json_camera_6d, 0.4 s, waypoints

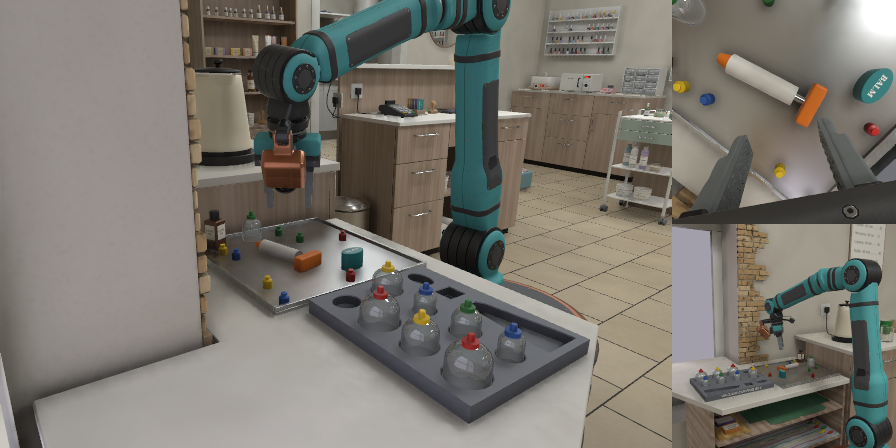R -84 -43 919, -2 88 47, 100 2 1, 57. Camera 1096, 2 -95 -30
{"arm": {"position": [-0.084, -0.043, 0.919], "rotation": [0.001, -0.472, 0.882, 1.000, 0.018, 0.009], "gripper": 0.057}}

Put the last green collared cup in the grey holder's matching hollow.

{"arm": {"position": [-0.180, -0.043, 1.074], "rotation": [-0.181, -0.574, 0.799, 0.980, -0.039, 0.194], "gripper": 0.057}}
